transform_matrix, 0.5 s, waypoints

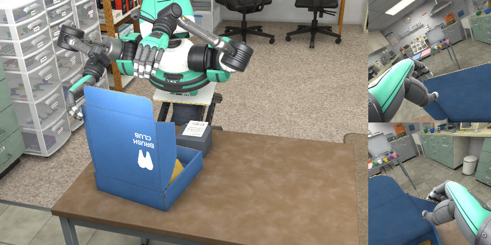R 734 -104 284, 57 50 -65, 64 -77 -2, 20, tips 15 29 125, 21 64 125, 4 65 126, -13 65 121, -28 66 109. L 735 107 438, 42 -17 -89, -91 -10 -41, 40, tips 15 -19 124, 21 -75 125, 4 -75 125, -13 -75 122, -28 -77 109. Base. Camera 1814 587 926, -83 -27 -49, -29 96 -5
right matrix: 0.512 0.643 0.570 0.734 0.409 -0.765 0.497 -0.104 0.756 -0.021 -0.655 0.284; gripper: 0.020; thumb: 0.015 0.029 0.125; index: 0.021 0.064 0.125; middle: 0.004 0.065 0.126; ring: -0.013 0.065 0.121; little: -0.028 0.066 0.109
left matrix: 0.017 -0.907 0.421 0.735 -0.980 -0.100 -0.175 0.107 0.200 -0.409 -0.890 0.438; gripper: 0.040; thumb: 0.015 -0.019 0.124; index: 0.021 -0.075 0.125; middle: 0.004 -0.075 0.125; ring: -0.013 -0.075 0.122; little: -0.028 -0.077 0.109
base: 0.000 0.000 0.000

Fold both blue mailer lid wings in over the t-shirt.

right matrix: 0.466 0.711 0.528 0.732 0.450 -0.703 0.550 -0.106 0.762 -0.019 -0.647 0.284; gripper: 0.019; thumb: 0.015 0.030 0.125; index: 0.021 0.063 0.125
left matrix: -0.180 -0.910 0.374 0.769 -0.984 0.166 -0.069 0.100 0.001 -0.381 -0.925 0.440; thumb: 0.015 -0.020 0.124; index: 0.021 -0.074 0.125; middle: 0.004 -0.074 0.125
